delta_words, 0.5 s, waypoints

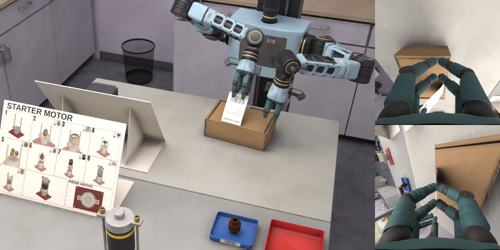R 220 959 1615, -25 77 -59, 30 64 71, 0, tips 18 -7 129, 19 4 129, -19 3 129, -19 -7 129. L 330 983 1522, -13 99 5, -38 0 -92, 1, tips 18 9 131, 19 -9 131, -19 -9 131, -19 9 131. Base. Camera 1124, 2 56 83, 100 -3 0

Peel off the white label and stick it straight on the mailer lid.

R right 12 down 53 away 27 tipaway 0t500517491i500474482m500473481r500528482 L up 1 away 1 tipaway 0 open 1t500500500i500500500m500500500r500500500 B500500500
